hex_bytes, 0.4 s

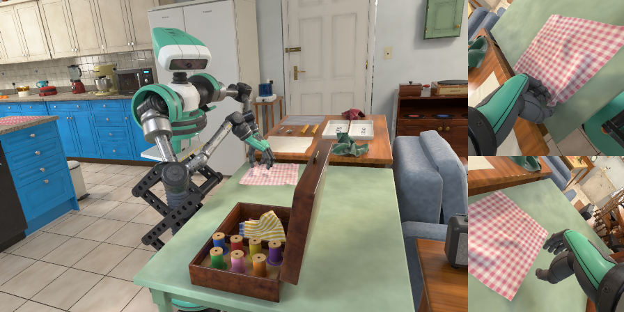R 69 475 1269, -6 100 2, 99 6 -13, 48, tips 15 16 125, 21 78 125, 4 79 125, -13 79 121, -28 81 109. L 68 543 1507, -23 97 9, -81 -24 53, 21, tips 15 -29 124, 21 -66 126, 4 -64 125, -13 -64 122, -28 -65 109. Base. Camera 564, -3 32 95, 100 9 0

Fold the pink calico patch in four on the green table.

8008007DE8008008007FD8008008008008008008008008008008008008008008008018077DE800800800C9C800800800800800800800800800800800800800800800800800800
